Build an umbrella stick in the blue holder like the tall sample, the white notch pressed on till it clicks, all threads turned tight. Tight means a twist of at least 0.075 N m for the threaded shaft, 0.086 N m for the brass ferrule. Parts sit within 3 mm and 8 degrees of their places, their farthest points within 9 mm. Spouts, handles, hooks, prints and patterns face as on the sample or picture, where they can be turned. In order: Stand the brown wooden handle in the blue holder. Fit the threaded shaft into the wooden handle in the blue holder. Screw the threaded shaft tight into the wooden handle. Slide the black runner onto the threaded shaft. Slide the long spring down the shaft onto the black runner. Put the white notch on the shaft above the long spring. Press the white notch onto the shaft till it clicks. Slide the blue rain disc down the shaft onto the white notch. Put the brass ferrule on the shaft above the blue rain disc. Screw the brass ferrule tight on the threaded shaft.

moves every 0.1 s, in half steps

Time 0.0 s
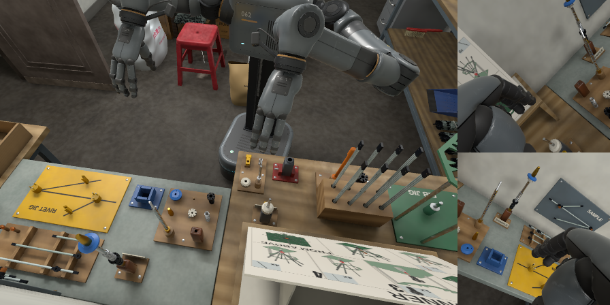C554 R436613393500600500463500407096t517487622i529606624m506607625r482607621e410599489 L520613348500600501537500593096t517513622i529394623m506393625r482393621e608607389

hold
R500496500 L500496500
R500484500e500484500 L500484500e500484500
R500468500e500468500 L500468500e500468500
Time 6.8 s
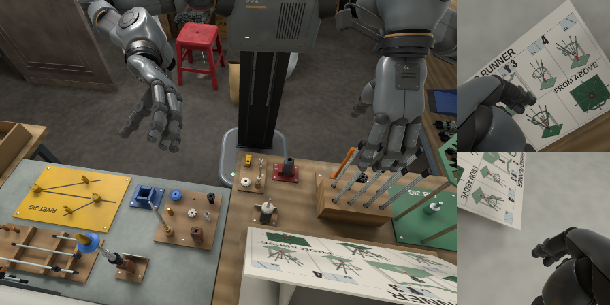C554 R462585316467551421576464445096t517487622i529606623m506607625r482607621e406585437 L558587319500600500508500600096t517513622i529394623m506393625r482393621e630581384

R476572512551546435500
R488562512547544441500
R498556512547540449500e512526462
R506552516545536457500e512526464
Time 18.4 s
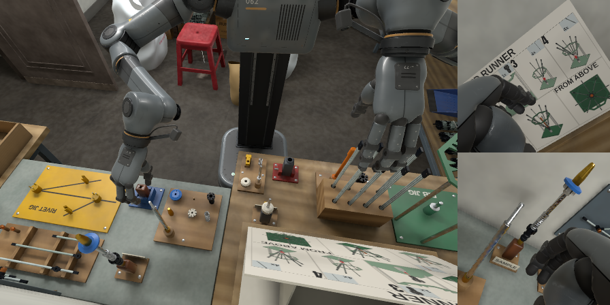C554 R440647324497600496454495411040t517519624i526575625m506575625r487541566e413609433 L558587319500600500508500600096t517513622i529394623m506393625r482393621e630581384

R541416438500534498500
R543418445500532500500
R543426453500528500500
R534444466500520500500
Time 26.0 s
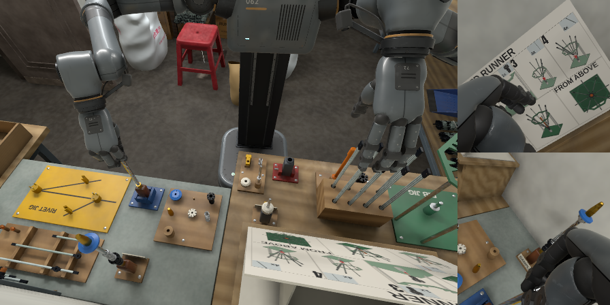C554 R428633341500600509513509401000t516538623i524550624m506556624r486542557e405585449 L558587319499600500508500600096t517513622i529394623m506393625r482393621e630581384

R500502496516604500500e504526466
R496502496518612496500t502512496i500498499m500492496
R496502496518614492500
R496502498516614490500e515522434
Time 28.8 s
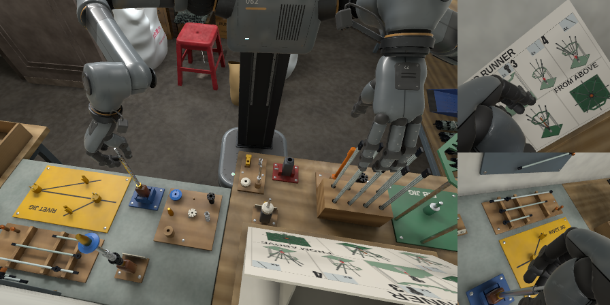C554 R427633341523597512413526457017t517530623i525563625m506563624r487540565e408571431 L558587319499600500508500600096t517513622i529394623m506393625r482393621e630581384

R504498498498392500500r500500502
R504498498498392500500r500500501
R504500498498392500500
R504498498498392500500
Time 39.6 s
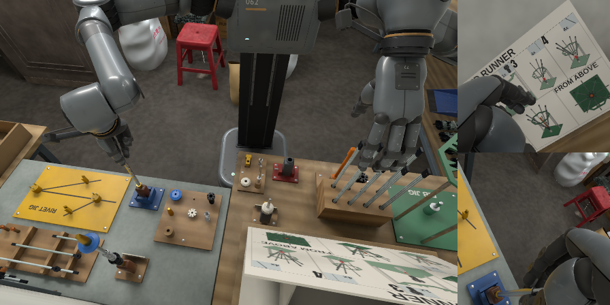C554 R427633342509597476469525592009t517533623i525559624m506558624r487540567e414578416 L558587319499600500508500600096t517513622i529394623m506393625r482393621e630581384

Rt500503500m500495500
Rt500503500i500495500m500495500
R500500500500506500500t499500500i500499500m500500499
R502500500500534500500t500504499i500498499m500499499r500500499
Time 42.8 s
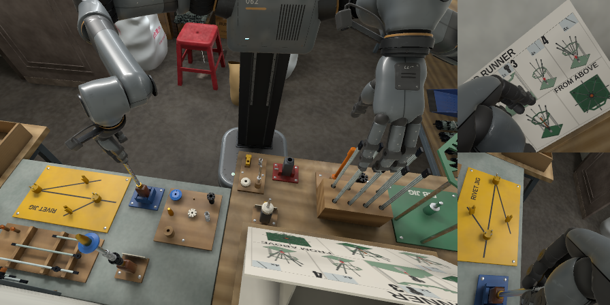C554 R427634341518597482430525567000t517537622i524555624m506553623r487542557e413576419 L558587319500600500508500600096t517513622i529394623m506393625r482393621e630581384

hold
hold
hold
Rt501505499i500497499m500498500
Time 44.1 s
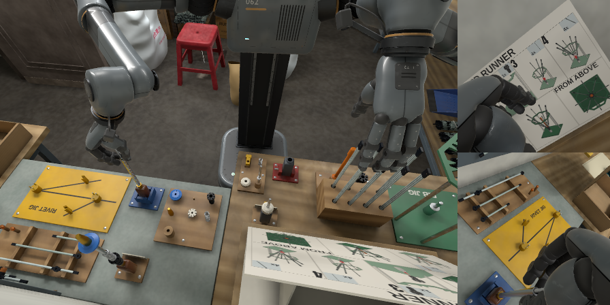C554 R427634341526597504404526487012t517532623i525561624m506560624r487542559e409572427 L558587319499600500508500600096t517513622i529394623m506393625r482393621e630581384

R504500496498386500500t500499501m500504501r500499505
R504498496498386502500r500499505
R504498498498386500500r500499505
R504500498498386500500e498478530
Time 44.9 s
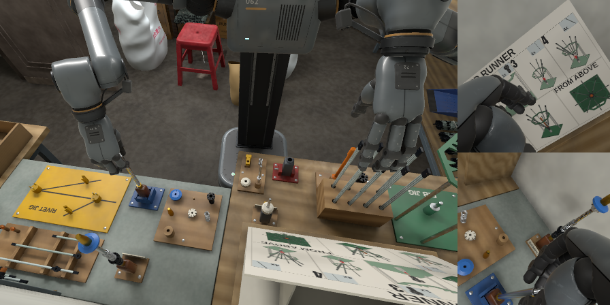C554 R428634341492596525529526408015t516531624i525563624m506563624r487540566e407567438 L558587319499600500508500600096t517513622i529394623m506393625r482393621e630581384

R504500502500386502500
R502500504500386502500
R502498504498386500500
R502500504498386500500e511522456
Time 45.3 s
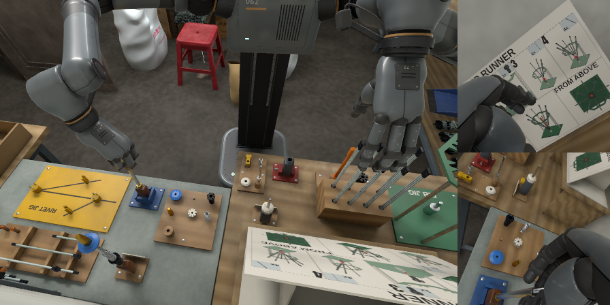C554 R428634341477597510589525462015t516531624i525563624m506563624r487540567e408572431 L558587319499600500508500600096t517513622i529394623m506393625r482393621e630581384

R500500506500386502500
R500500504500386502500
R498502504500386502500e519518454
R496500504498386504500 Le498502498
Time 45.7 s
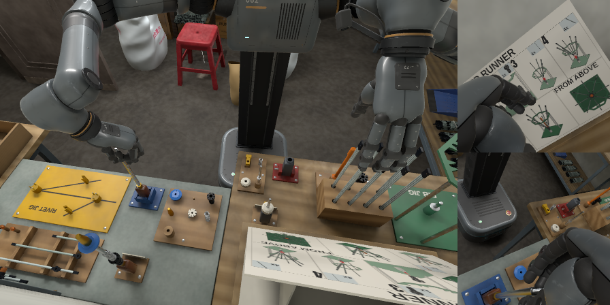C554 R428633341478597488587525543015t516531624i525563624m506563624r487540567e412576421 L558587319500600500508500600096t517513622i529394623m506393625r482393621e631580385

R496500504498386504500e516506466
R494502504500388504500
R494498502500402502500
R496500502500420502500
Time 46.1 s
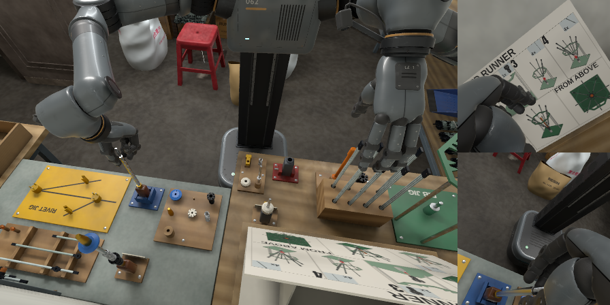C554 R427633342493597476530525592015t516531624i525563624m506563624r487540567e414578415 L558587319499600500508500600096t517513622i529394623m506393625r482393621e630581384

R498500500500452502500
hold
R500500500
hold
Rt500504500i500498500m500497500
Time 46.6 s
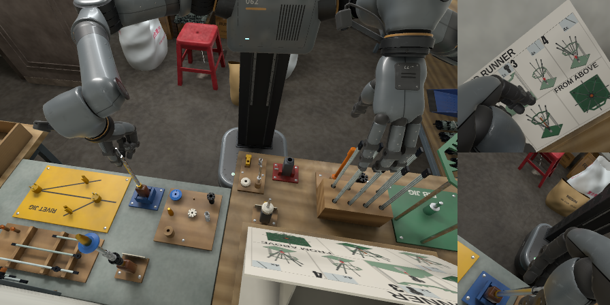C554 R427634342496597475517525595015t516531624i525563624m506563624r487540567e415578415 L558587319499600500508500600096t517513622i529394623m506393625r482393621e630581384

Rt500506500i500496500m500495500
Rt500506500
Rt500506500i500496500m500495500
R500500500500502500500t500506500i500496500m500495500
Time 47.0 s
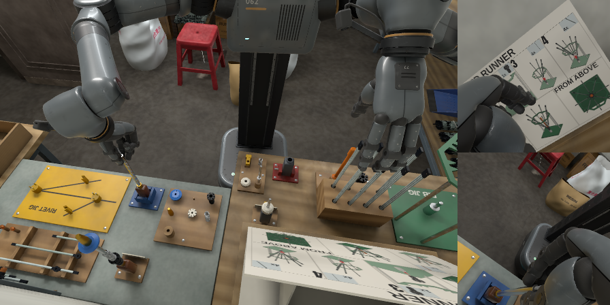C554 R427634342496597475518525595005t516537624i525559624m506558625r487540567e415578415 L558587319499600500508500600096t517513622i529394623m506393625r482393621e630581384

Rt500501499i500501500m500495500
Ri500501500m500495500
Rt501509497i500496499m500498499r500500499
R500500500500506500500t502515496i499492498m500497498r500500497
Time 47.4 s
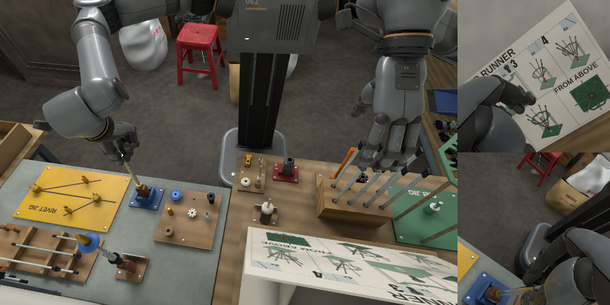C554 R427634342495597475518525595002t516538623i525559625m506553625r487540566e415578415 L558587319499600500508500600096t517513622i529394623m506393625r482393621e630581384

R502498500500530500500t502515496
R502500500500560500500t502512496i499492497m500497498r500500497e498492502
R502500500500586500500t502511496i499491497m500497498r500500497
R504500498500602498500t502512496i499492498r500500497
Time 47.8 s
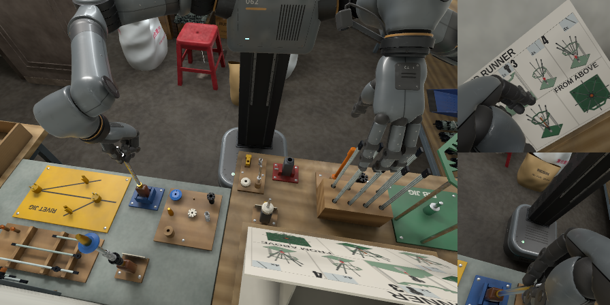C554 R427634342485597479555526579000t515541623i525559625m506553624r487540563e414577416 L558587319499600500508500600096t517513622i529394623m506393625r482393621e630581384

R504500498500608498500t503513495i499492497m500496498r500500497
R502498496500610498500t503515495i499491497r500500497
R502498496500610498500t504516494i499490496m500495497e484480538
R502498496500610498500r500501498
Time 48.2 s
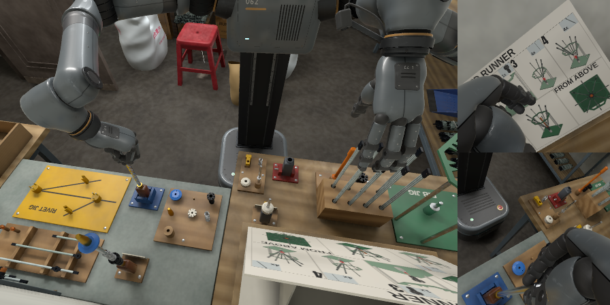C554 R428634341474597497596526513000t515542623i525559625m506552623r487540559e411575423 L558587319499600500508500600096t517513622i529394623m506393625r482393621e630581384

R500498496500610498500r500501498
R498498496500608498500
R498500498500608500500
R498500498500610500500r500501499
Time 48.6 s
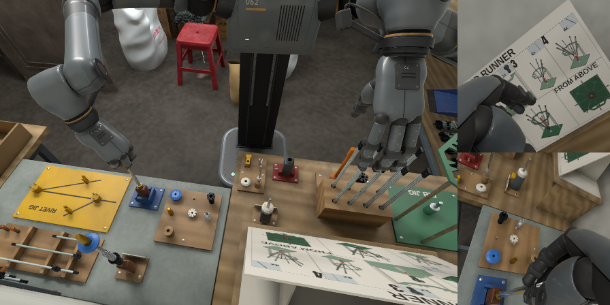C554 R428634341480596518573527437000t515542623i525559625m506551622r487541557e408571433 L558587319499600500508500600096t517513622i529394623m506393625r482393621e630581384

R498498498500610498500
R498498498500610498500
R496500500500610500500
R496500500500610500500e500492506
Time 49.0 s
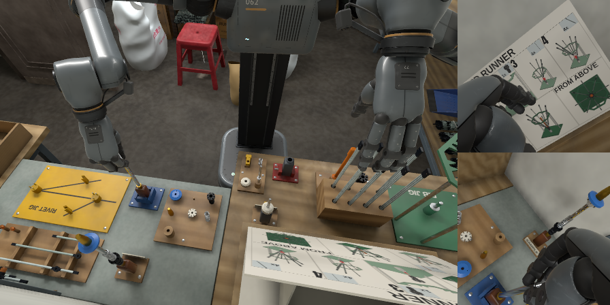C554 R428634341499596526502526404000t515542623i525559625m506551622r487542557e407568439 L558587319499600500508500600096t517513622i529394623m506393625r482393621e630581384

R496500500502610498500
R496500500502610498500
R498502502500610500500
R498500502500610500500
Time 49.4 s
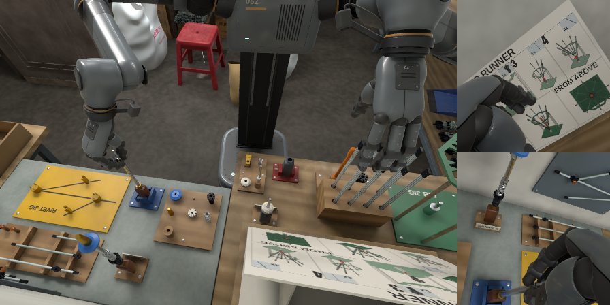C554 R427634341519596518430526433000t515542623i525559625m506551622r487542556e407569436 L558587319500600500508500600096t517513622i529394623m506393625r482393621e630581384

R498500504502612500500e509512458
R498500504502608500500
R500500504502596498500
R500500504502578498500
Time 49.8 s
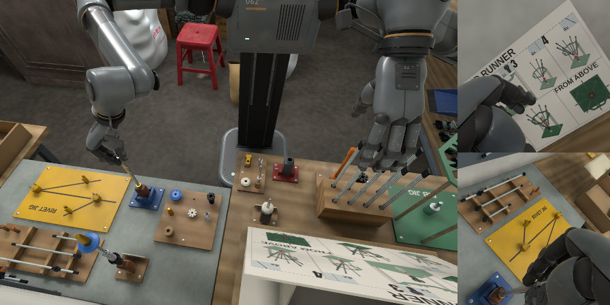C554 R427634341526597499404526503000t514543623i525558625m506551622r487542556e410572427 L558587319500600500508500600096t517513622i529394623m506393625r482393621e630581384

R500500502502544500500
hold
hold
Rr500501500
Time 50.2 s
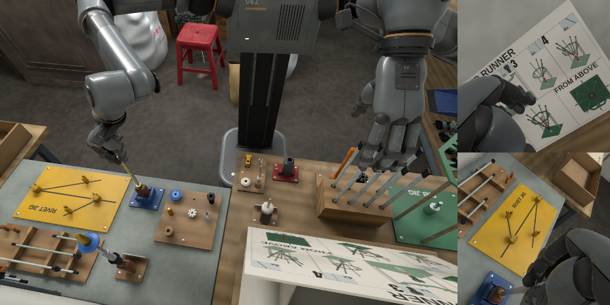C554 R427634341525597494406526522000t514543623i524558624m506551622r486542556e410573424 L558587319499600500508500600096t517513622i529394623m506393625r482393621e630581384

Rt504504498i500499499m500504501r500500502
Rt503485501i501512501m500518503r500498506
Rt503472501i502521500m500527502r500499507
Rt501471501i502521500m500527502
Ri501515499m500520500r500499505
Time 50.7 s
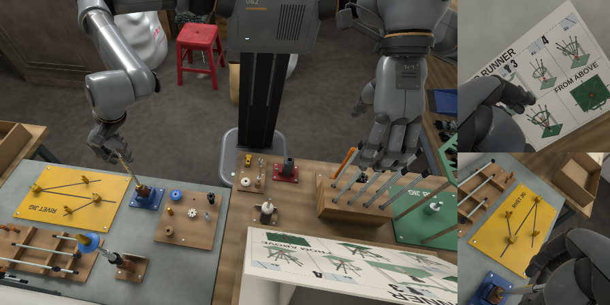C554 R427634341525597494406526522037t517521624i526576625m506575624r487541563e410573424 L558587319499600500508500600096t517513622i529394623m506393625r482393621e630581384

Rt500492500i500505500m500507500
Rm500501500
R500498502i500498500m500498500r500500501
Rm500498500
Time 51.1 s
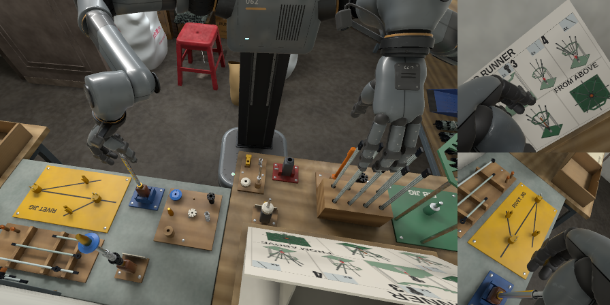C554 R427634341525597494406526522051t517513624i527581625m506581624r487540566e410573425 L558587319499600500508500600096t517513622i529394623m506393625r482393621e630581384

hold
hold
hold
R500482500
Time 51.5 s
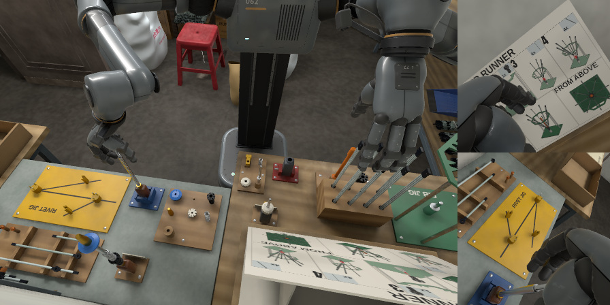C554 R427634341525597494406526522050t517513624i527580624m506580624r487540567e410573425 L558587319499600500508500600096t517513622i529394623m506393625r482393621e630581384

R502466502500498500500
R510458520500494502500
R524466538500490502500
R549508545500482504500
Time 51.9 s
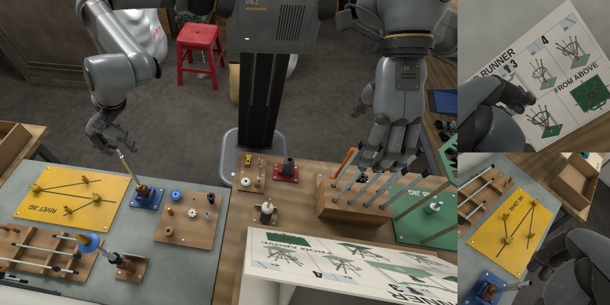C554 R429626345525597495405525518050t517513624i527580624m506580624r487540567e409570428 L558587319499600500508500600096t517513622i529394623m506393625r482393621e630581384

R576554541502472506500
R588580517502464508500
R592588493500460508500
R592588475500456508500e525550436
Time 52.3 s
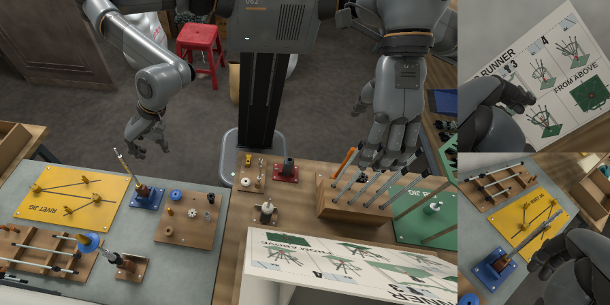C554 R447641350519598502402519493050t517513624i527580624m506580624r487540567e410576424 L558587319500600500508500600096t517513622i529394623m506393625r482393621e630581384

R592586467498452510500
R590580461494450514500
R590582461494450516500
R588580461492454514500
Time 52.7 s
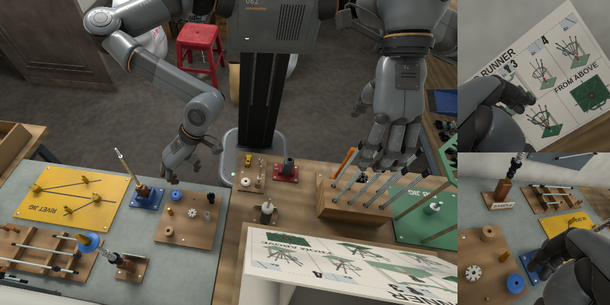C554 R467660342508600505410509457050t517513624i527580624m506580624r487540567e419589409 L558587319500600500508500600096t517513622i529394623m506393625r482393621e630581384

R582576467490458514500e553550449
R564558479490468512500e542534463
R544538489490480508500e530522476
R522520494494490504500e514512490
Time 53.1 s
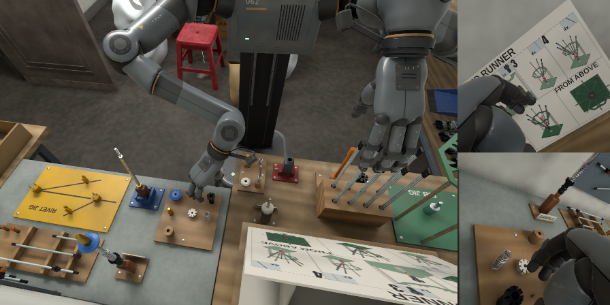C554 R482673337498600500423499436050t517513624i527580624m506580624r487540567e429598400 L558587319499600500508500600096t517513622i529394623m506393625r482393621e630581384

hold
hold
hold
hold
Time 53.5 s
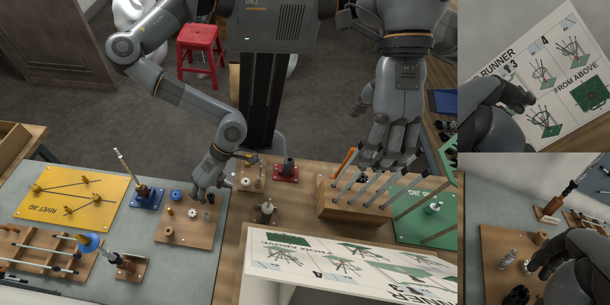C554 R482674336498600499424498435050t517513624i527580624m506580624r487540567e429598400 L558587319499600500508500600096t517513622i529394623m506393625r482393621e630581384

hold
R500510498t500505500i500495500m500495500
R500524496500502502500
R500528496i500495500
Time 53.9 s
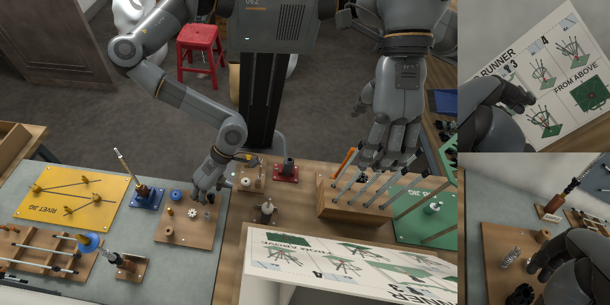C554 R482677336497600499424497435042t517517624i526576624m506576624r487540567e430600400 L558587319499600500508500600096t517513622i529394623m506393625r482393621e630581384

R500526498t500504500i500496500m500496500
R500514500498500500500t500504500i500496500m500496500
Rt500504500i500496500m500496500
Rt500505500i500496500m500496500
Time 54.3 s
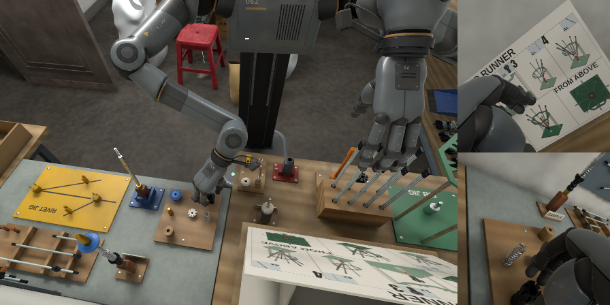C554 R482680336497600498424497435034t517521624i526571624m506571624r487540567e431602399 L558587319499600500508500600096t517513622i529394623m506393625r482393621e630581384

R500500500t500505500i500496500m500496500
Rt500505500i500496500m500496500
Rt500505500i500496500m500496500
Rt500505499i500496500m500496500
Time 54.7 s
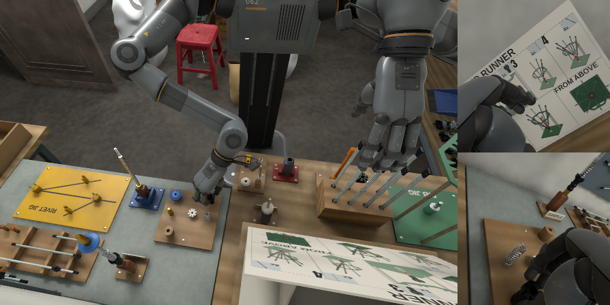C554 R482680336497600498424497435023t517527624i525566624m506567624r487540567e431602399 L558587319499600500508500600096t517513622i529394623m506393625r482393621e630581384

Rt500505499i500496500m500496500
Rt500502500i500496500m500496500
Rt500502500i500499500m500499500
Rt501507498i500498499m500498499r500500498
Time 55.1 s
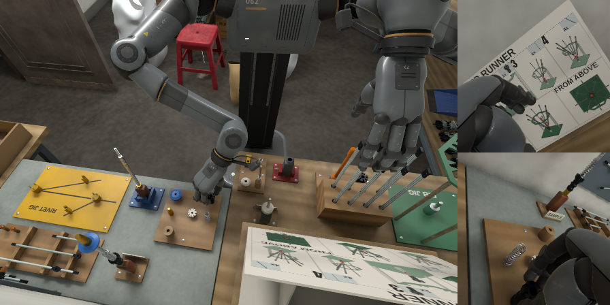C554 R482680336497600498424497435021t517527624i525564625m506565625r487540567e431602399 L558587319499600500508500600096t517513622i529394623m506393625r482393621e630581384

R500498500t502513496i500496498m500497498r500500497
R498484500t501513496i500495498m500495498
R494464500t501512497i499493498m500494498r500500497
R476440504500504500500r500500497
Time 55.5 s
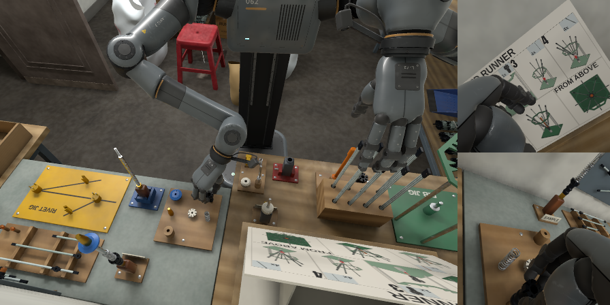C554 R481674336497600498423497436018t517530623i525565624m506565624r487540563e430600400 L558587319499600500508500600096t517513622i529394623m506393625r482393621e630581384

R456420505500506500500e464448520
R438406505502508500500r500500497
R426400507502510500500
R424398509500510500500
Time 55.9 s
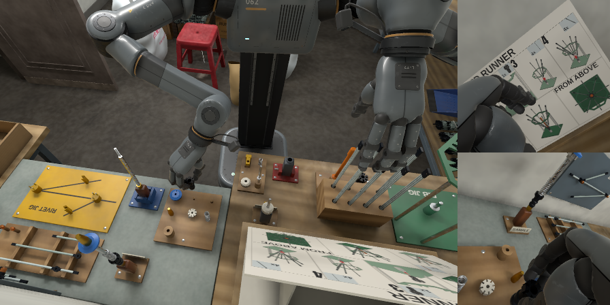C554 R467654337498600499419497441018t517530623i525564624m506564624r487540560e420588407 L558587319499600500508500600096t517513622i529394623m506393625r482393621e630581384

R424398509500510500500r500501498
R424400507502510502500e469436550
R422400505502510502500
R424398505502510500500r500501498
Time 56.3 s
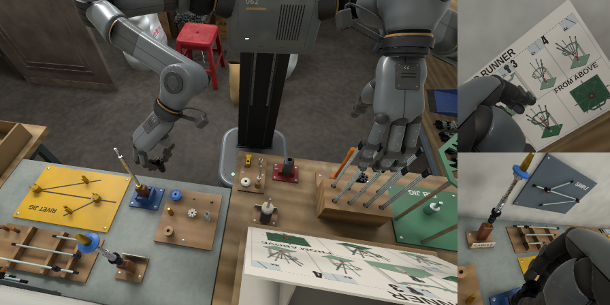C554 R450631339497600499415497448018t517530623i525564624m506564624r487541558e413574419 L558587319499600500508500600096t517513622i529394623m506393625r482393621e630581384

R424400507502510500500
R422404507500510500500
R424414507500508500500
R434444505500506502500
